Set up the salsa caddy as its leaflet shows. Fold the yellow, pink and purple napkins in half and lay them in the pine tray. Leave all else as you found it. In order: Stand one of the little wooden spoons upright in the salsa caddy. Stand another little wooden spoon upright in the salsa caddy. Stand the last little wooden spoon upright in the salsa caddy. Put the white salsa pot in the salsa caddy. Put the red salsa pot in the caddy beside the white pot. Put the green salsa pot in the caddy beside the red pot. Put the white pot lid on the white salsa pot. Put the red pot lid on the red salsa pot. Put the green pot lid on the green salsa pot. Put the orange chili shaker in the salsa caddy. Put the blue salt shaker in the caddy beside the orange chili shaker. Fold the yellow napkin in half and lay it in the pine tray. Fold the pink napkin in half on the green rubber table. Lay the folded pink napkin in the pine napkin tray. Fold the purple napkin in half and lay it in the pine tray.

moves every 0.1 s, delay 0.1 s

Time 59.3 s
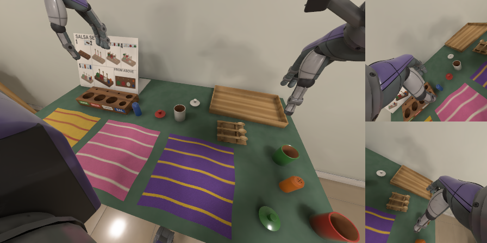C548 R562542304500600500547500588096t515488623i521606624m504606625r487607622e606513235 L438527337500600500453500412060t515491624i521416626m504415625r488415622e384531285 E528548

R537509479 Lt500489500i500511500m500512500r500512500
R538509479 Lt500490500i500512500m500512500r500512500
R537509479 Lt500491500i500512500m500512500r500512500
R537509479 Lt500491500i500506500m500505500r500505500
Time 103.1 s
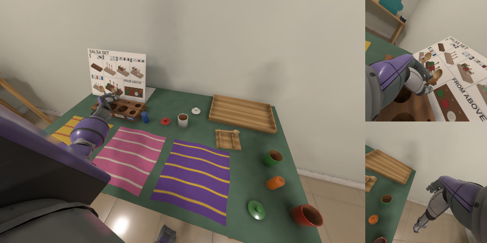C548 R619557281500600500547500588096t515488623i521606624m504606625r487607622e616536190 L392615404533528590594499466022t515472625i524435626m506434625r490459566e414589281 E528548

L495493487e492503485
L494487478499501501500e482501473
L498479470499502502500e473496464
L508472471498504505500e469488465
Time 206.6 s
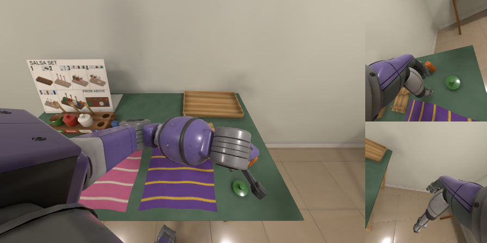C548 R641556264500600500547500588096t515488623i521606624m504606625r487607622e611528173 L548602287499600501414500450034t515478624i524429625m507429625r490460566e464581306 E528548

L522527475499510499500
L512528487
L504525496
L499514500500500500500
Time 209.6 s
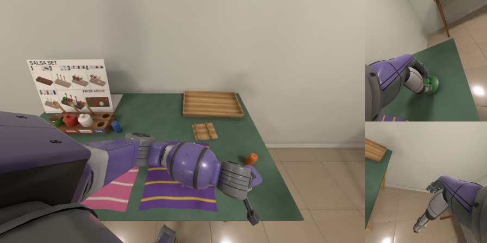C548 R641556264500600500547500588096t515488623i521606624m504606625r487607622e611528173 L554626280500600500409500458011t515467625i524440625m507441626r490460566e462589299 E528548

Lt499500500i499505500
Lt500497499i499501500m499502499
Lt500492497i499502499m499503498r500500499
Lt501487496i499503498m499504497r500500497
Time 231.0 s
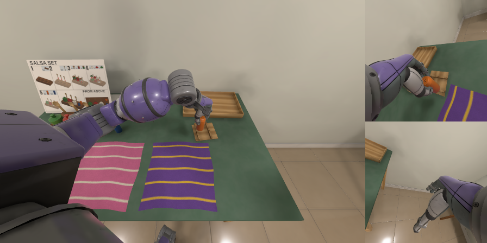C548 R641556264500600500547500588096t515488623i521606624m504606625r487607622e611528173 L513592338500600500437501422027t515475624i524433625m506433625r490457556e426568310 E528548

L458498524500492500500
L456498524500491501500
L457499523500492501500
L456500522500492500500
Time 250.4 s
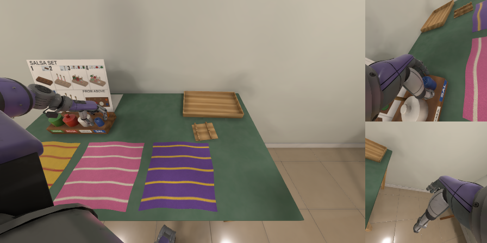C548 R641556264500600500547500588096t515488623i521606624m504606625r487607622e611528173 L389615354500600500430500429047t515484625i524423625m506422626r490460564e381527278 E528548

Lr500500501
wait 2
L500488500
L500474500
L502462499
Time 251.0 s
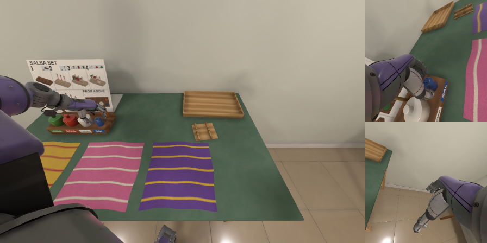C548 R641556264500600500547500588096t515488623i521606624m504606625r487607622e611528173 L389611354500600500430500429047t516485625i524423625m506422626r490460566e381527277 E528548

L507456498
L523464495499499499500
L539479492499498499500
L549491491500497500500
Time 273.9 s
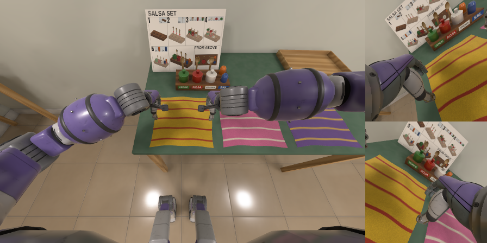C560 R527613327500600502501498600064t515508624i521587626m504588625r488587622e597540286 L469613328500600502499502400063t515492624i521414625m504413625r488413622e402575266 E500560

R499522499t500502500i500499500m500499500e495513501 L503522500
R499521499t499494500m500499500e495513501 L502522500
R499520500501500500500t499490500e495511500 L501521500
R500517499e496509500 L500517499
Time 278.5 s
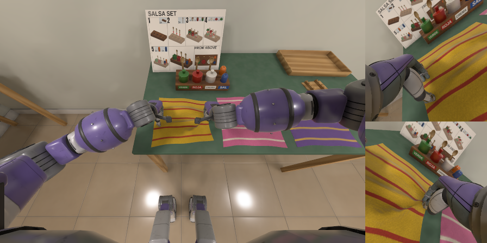C560 R527627327500600503501497600000t517546620i521557624m504557624r488555622e594547287 L470626328500600503498503400041t514493624i521436626m504438625r488439622e404579263 E500560

R500503499t502515493i499486495m500493498r500498500 Lm500505500r500505500
L499504499m500505500r500505500
Lt501494500m500501499
Rt502513494i500486495m501494498r500498500 Lt501483499i500506498m500503498r500501500
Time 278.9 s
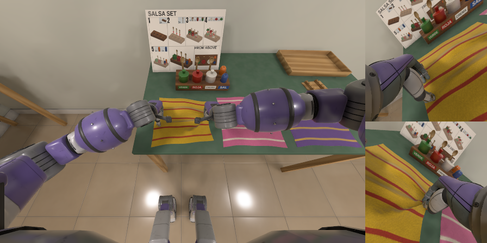C560 R527627327500600503501497600000t516548619i520555624m504555624r488554622e594547286 L470626328500600502498502400038t514493624i521438625m504442626r488444622e404579263 E500560

Rt502514494 Lt502472496i499512496m500506497
L499503500t503465494i499516495m500508497r500501500
Rt502515493i499485494m500493497r500499500 Lt503469493i499512496m500508498r500503500
Rr500499500 Lt499506503i501491504m500497503
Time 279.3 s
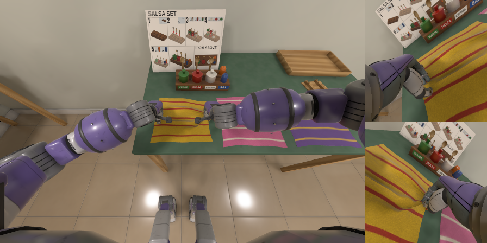C560 R527626327500600503501497600000t516548620i522555625m505554624r488552622e594547286 L470627328500600502498502400000t516465621i520451621m504449622r488446622e404579263 E500560

R500503499 L500502500t499510504m500500503r500506500
Rt502516492r500499500 L500504500m500501502
Lm500503501
Lt500500501i499500500m500500501r500499499
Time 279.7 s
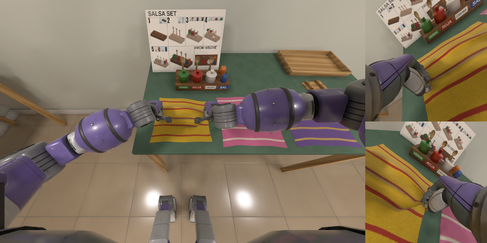C560 R527626327500600503501497600000t516548620i523554625m504554624r488551622e594547286 L470626328500600503498503400007t516469623i521442625m504450625r488452622e404579263 E500560

Lt500488498i499507498m500502499
L500504498t502478493i499513495m500505497
Lt503473489i500515494m500508496r500501500
Lt503477490m501508496
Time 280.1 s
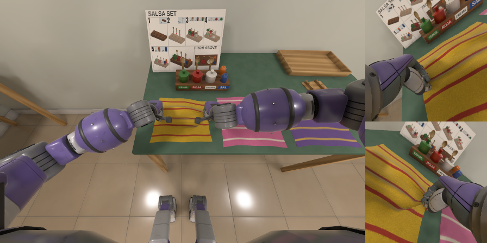C560 R527626327500600503501497600000t516548620i523554625m504554624r488550622e594547287 L470626328500600502498502400000t515462622i520450622m504451624r488451621e404579263 E500560

L499503500
Lt503479491i499509497m501507497r500501500
hold
Lm500508496
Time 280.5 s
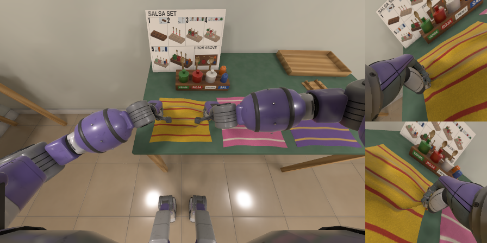C560 R527626327500600503501497600000t516548620i523554625m504554624r488550622e594547287 L470626328500600502498502400000t516459622i522451623m504453624r488452621e404579263 E500560

R500504499 L500503500t502482492i498510496m501507497
hold
R500503499 Li498511495
L499504500t503481491i499512494m499507496
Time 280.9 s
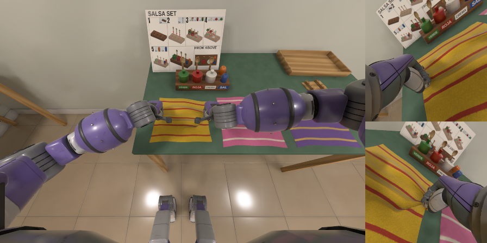C560 R527626327500600503501497600000t516548620i523554625m504554624r488550622e594547287 L470626328500600503498503400000t515457621i521450624m506455624r488453621e404579263 E500560

hold
hold
Lt503481491i497512495
L499503499
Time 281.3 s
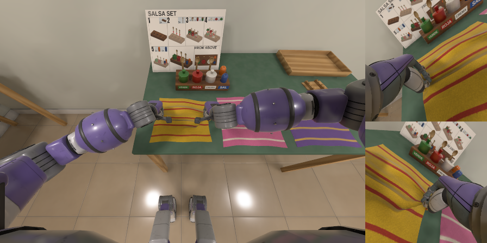C560 R527626327500600503501497600000t516548620i523554625m504554624r488550622e594547286 L470627328500600502498502400000t515456621i523451624m503456623r488453621e404579263 E500560

L499504499
R500504500 Lt504481491i499513494
hold
hold
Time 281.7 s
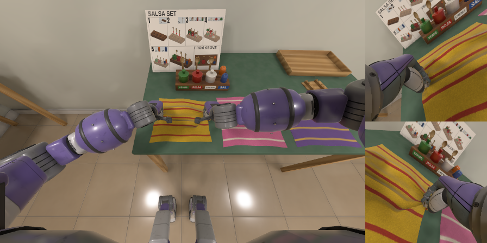C560 R527626327500600503501497600000t516548620i523554625m504554624r488550622e594547287 L470627328500600503498503400000t514456621i519450624m503456623r488453621e404579263 E500560

R500503499 L497504500t505480491
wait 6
R500504499
hold
hold
R500501499 L498501500
R500499499 L498499500
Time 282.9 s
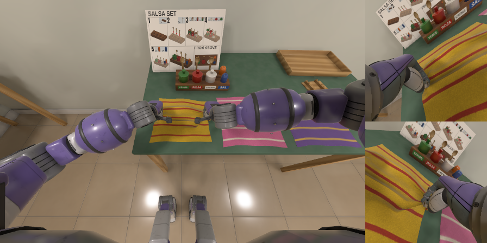C560 R527626327500600503501497600000t516548620i523554625m504554624r488550622e594547286 L470626328500600502498502400000t513456622i517449624m503456623r488453621e404579263 E500560

R500495500r500499500 L498495500
R501492500 L499491500
R501491500i497486494 L499490500
R501491500 L499491500
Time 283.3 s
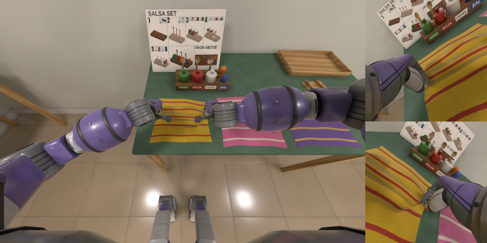C560 R527624327500600502501498600000t516548620i523553625m504554624r488549622e595546286 L470624327500600502498502400000t513456622i517449625m503456623r488453621e404579263 E500560

R501491501m501493497 L499491500
R500490501 L501491500
R499490500i498485493m500495498 L501491500
R499493499 L500493500
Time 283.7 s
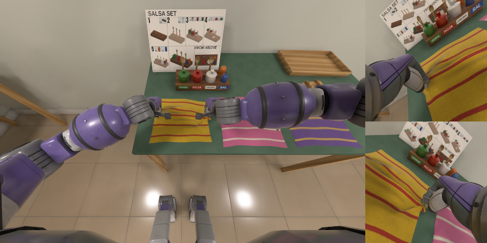C560 R527619327500600502501498600000t515550620i522553625m504551623r488549622e596544286 L470619327500600502498502400000t513456622i517449625m503456623r488453621e404578264 E500560

R500497500t503515493r500502500 L500496500
L500499500
Rr500501500
R500500500t502509496i497489496m501497499
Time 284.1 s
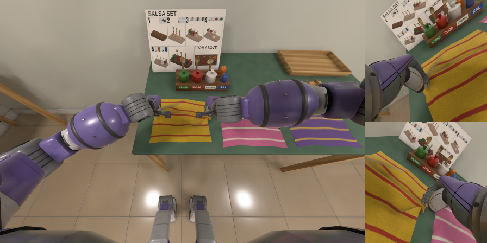C560 R527618327500600502501498600000t515550620i523553625m504551624r488551622e596544286 L470618328500600502498502400000t513456622i517449625m503456623r488453621e404577264 E500560

Rt501501499i497494498m500499500
Rt500493502i498498500m500501501
Rt500492502i499498500
hold
hold
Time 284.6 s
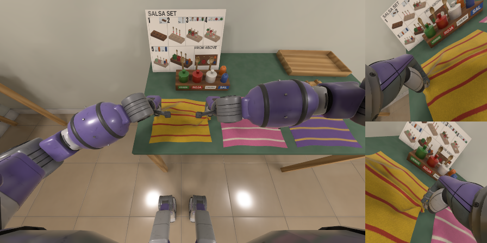C560 R527618327500600502501498600000t514545621i522554626m504552625r488551622e596544286 L470618328500600502498502400000t513456622i517449625m503456623r488453621e404577264 E500560

R499501500t500498501
R497501500t500495501i500504500m500505501r499505500
R495501500t500484502i501513501m500515501r499515501
R494501499t500476502i500523501m500522501r500525500
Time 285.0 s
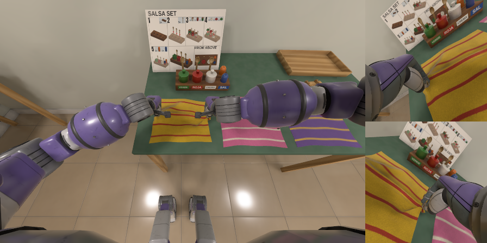C560 R526618327500600502501498600006t514536623i522557626m504558625r487557622e595544287 L470618328500600502498502400000t513456622i517449625m503456623r488453621e404577264 E500560

R494502499t500479501i500519500m500516500r501519500
R495502500t501488500i499512498m500512499r501512499
R495502500i499505499r500505499
R495503500
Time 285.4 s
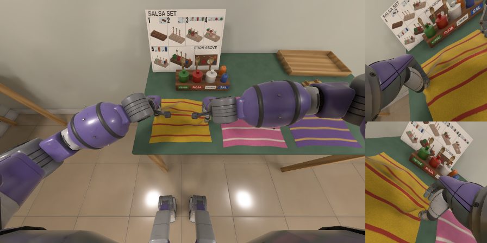C560 R524619327500600502501498600044t515517624i521576625m504576625r488576622e594545287 L470618328500600502498502400000t513456622i517449625m503456623r488453621e404577264 E500560

R495504500m500501500
R497505500
R498505500
R499506499
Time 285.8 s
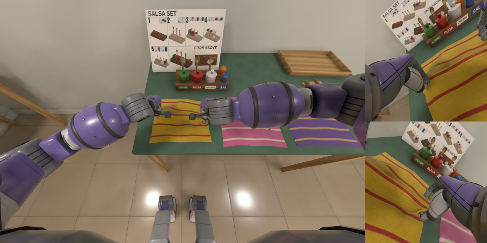C560 R522621327500600502501498600047t515516624i521578626m504578625r487578621e592546288 L470618328500600502498502400000t513456622i517449625m503456623r488453621e404577264 E500560

R500506499
R500507500
R500506500
R500506500
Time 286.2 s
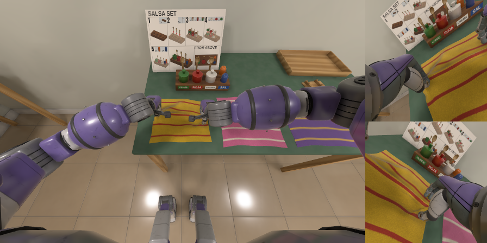C560 R522624326500600502501498600047t515516624i521578626m504578625r487578621e591548288 L470618328500600502498502400000t513456622i517449625m503456623r488453621e404577264 E500560

R500505500
R500504500
hold
hold
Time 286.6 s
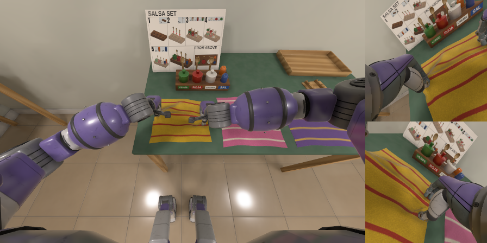C560 R522625326500600502501498600047t515516624i521578626m504578625r487578621e591549288 L470618328500600502498502400000t513456622i517449625m503456623r488453621e404577264 E500560

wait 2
R500502500
R500503500
R500503500
R500503500
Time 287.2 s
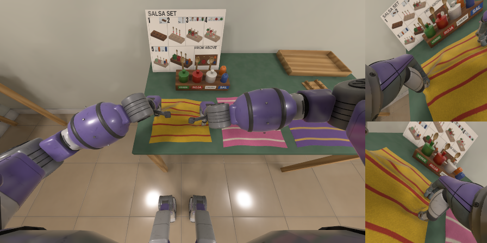C560 R522626327500600502501498600047t515516624i521578626m504578625r487578621e591550288 L470618328500600502498502400000t513456622i517449625m503456623r488453621e404577264 E500560

R500504500
hold
hold
R501503500t501500501
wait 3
R501503500
Rt501501500
hold
hold
Rt500505500i500495500m500496501r500495500
hold
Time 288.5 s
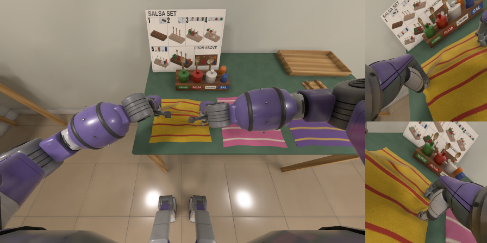C560 R522626327500600502501498600047t515516624i521578626m504578625r487578621e591550288 L470618328500600502498502400000t513456622i517449625m503456623r488453621e404577264 E500560

Rt500505500i500494500m500495500r500495500
Rt500505500i500494500m500494500r500495500
Rt500505500i500494500m500494500r500496500
R501502500501501500500t500506500i500494500m500495500r500496500
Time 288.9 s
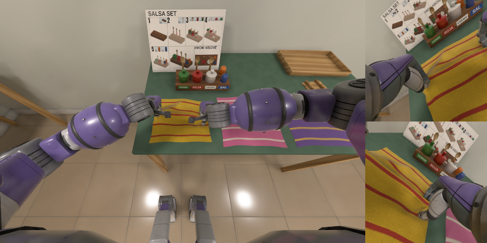C560 R522626327500600501501499600038t515517625i521570626m504571626r487571621e591550288 L470618328500600502498502400000t513456622i517449625m503456623r488453621e404577264 E500560

Rt501507500i500494500m500494500r500496500
Rt501507500i500494500m500494500r500496500
Rt501503500i500494500m500494500r500496500
Ri500494499m500494499r500496500
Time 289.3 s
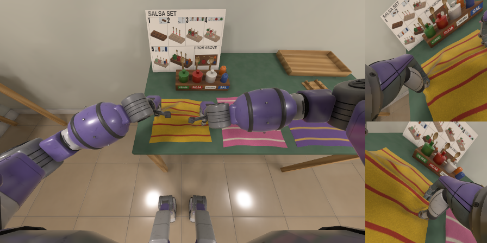C560 R522626326500600502502498600030t515518625i521562626m504563626r487566621e591550288 L470618328500600502498502400000t513456622i517449625m503456623r488453621e404577264 E500560

Ri500494499m500494499r500496500
R500503501t500503499i500494500m500495500r500496500
Rm500495500r500496500
Ri500495500m500495500r500496500
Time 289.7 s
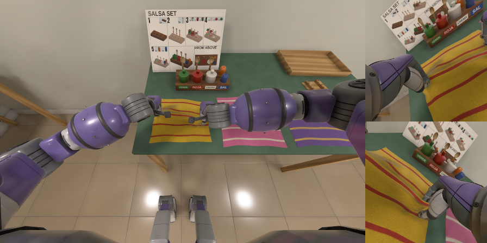C560 R522626326500600502502498600024t514517625i521555626m504557625r487561621e591550288 L470618328500600502498502400000t513456622i517449625m503456623r488453621e404577264 E500560

Ri500494500m500495500r500496500
Ri500494499m500495500r500495500
Ri500495499m500495500r500495500
Rt501510499i500498499m500499499r500494500
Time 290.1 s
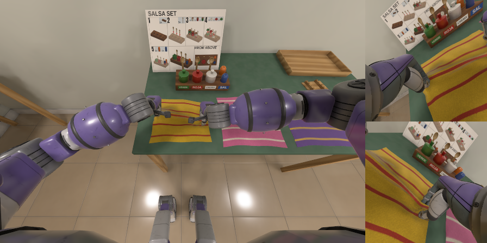C560 R522626326500600502502498600017t514517624i521549625m504550625r487555621e591550288 L470618328500600502498502400000t513456622i517449625m503456623r488453621e404577264 E500560

R501503501t502522497i499493497m501496498r500492500
Rt503533492i498487494m501493496r500494500
Rt504534490i499488494m501492496
Rt503529490m500492497
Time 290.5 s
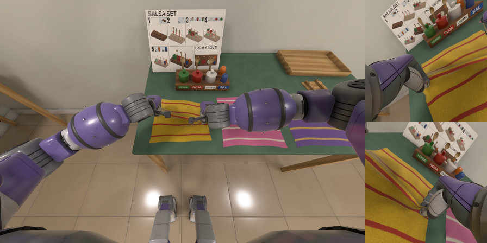C560 R522626326500600502502498600001t515527624i521541622m505545623r487547622e591550288 L470618328500600502498502400000t513456622i517449625m503456623r488453621e404577264 E500560

hold
Rt503529490i499489494
Rt503530490
hold
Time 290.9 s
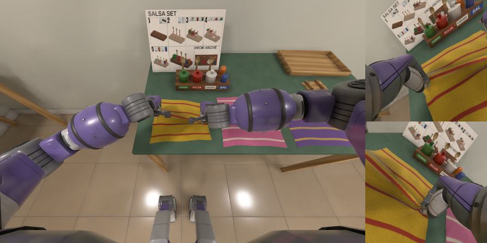C560 R522626326500600502502498600000t515529624i520543623m503543624r487547622e591550288 L470618328500600502498502400000t513456622i517449625m503456623r488453621e404577264 E500560

Rt503530489
hold
hold
hold
R501502502
hold
hold
hold
hold
R500503501
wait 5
R501502501
hold
hold
R500500501500500500500
R500498501
R501496502
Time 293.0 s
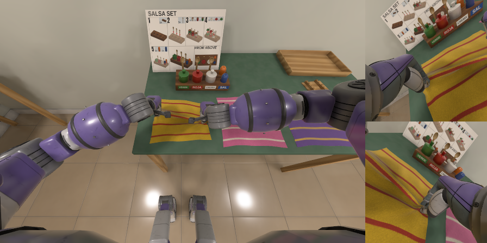C560 R522626326500600502502498600000t515530624i520544623m503543624r487547622e591550288 L470618328500600502498502400000t513456622i517449625m503456623r488453621e404577264 E500560

R501494501
R500493500
R500493500
R500493500
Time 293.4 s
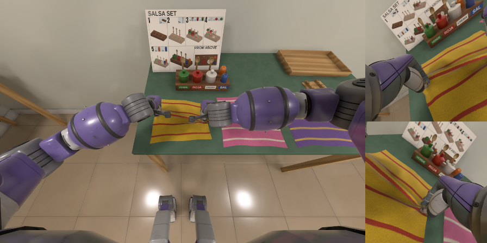C560 R522624327500600502502498600000t515530624i520544624m503543623r487547622e592549288 L470618328500600502498502400000t513456622i517449625m503456623r488453621e404577264 E500560

R500493500
R500493499
R500493500
R500494500
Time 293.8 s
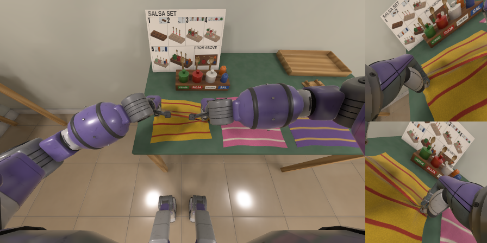C560 R522621326500600502502498600000t515530624i520544624m503543623r487547622e592548288 L470618328500600502498502400000t513456622i517449625m503456623r488453621e404577264 E500560

R500496500
R500498500
hold
hold
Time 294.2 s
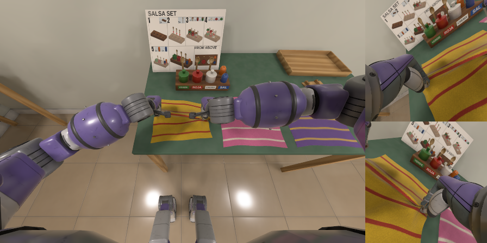C560 R522619326500600502502498600000t515530624i520545624m503543623r487547622e593547288 L470618328500600502498502400000t513456622i517449625m503456623r488453621e404577264 E500560

hold
R500498500 L500497500
R500495500 L500494500
R500491500 L500491500
R500490500 L500490500
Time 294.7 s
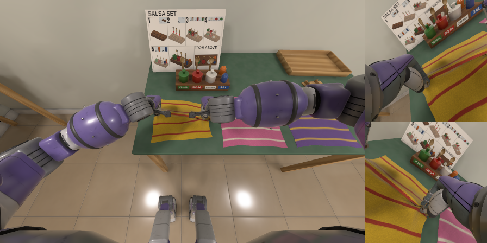C560 R522617327500600502502498600000t515530624i520545624m503543623r487547622e593546288 L470617327500600502498502400000t513456622i517449625m503456623r488453621e404577265 E500560

R500489501e501491502 L500489500
R500489501 L500489500
R500489500 L500489500
R500488500 L500489500
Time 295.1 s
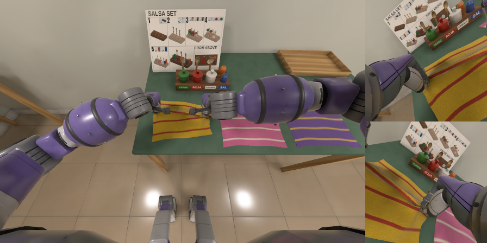C560 R522612327500600502502498600000t515530624i520545624m503543623r487547622e594543288 L470612327500600502498502400000t513456622i517449625m503456623r488453621e403576266 E500560

R500488500 L500488500
R500489500 L500488500
R500489501 L500489500
R500489501 L500489500
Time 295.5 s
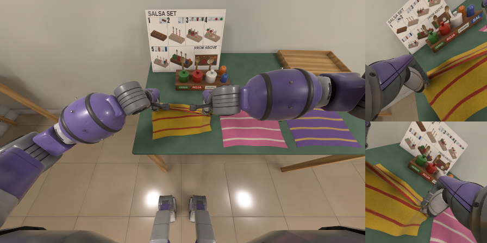C560 R522608327500600502502498600000t515530624i520545624m503543623r487547622e594540288 L470607327500600502498502400000t513456622i517449625m503456623r488453621e403575268 E500560

R500489500 L501489500
R500489500 L501489500
R500488501 L500488500
R500488501e500491502 L500489499
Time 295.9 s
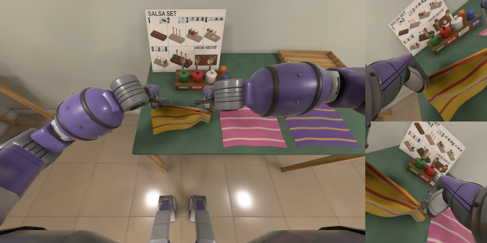C560 R522603327500600502502498600000t515530624i520545624m503543623r487547622e595539288 L470603327500600502498502400000t513456622i517449625m503456623r488453621e404574269 E500560

R500489500e500491502 L500489500
R500489500 L500489500
R500489500 L500488500
R500489500 L500489500e499493505
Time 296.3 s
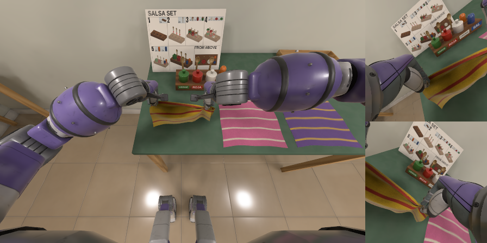C560 R522598327500600502502498600000t515530624i520545624m503543623r487547622e595535289 L470597327500600502498502400000t513456622i517449625m503456623r488453621e404572271 E500560

R500488501 L501488500
R500489501 L500489500
R500490500 L500490500
R499488500 L500489500
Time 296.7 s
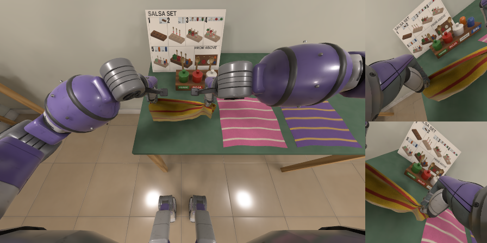C560 R522593327500600502502498600000t515530624i520545624m503543623r487547622e596533289 L470593327500600502499502400000t513456622i517449625m503456623r488453621e404570273 E500560

R500488500 L500489499
R500489500 L500488500
R500489501 L501488500
R500489501 L501490500
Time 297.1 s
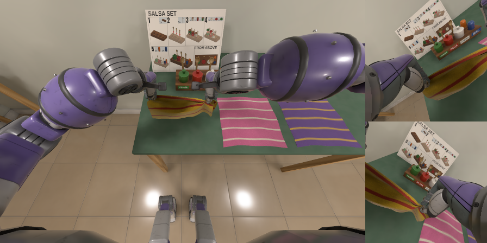C560 R522588327500600502502498600000t515530624i520545624m503543623r487547622e596530289 L470587327500600502498502400000t513456622i517449625m503456623r488453621e405568276 E500560

R500491500 L500492500
R500495500 L499494500
R500497500
L500499500
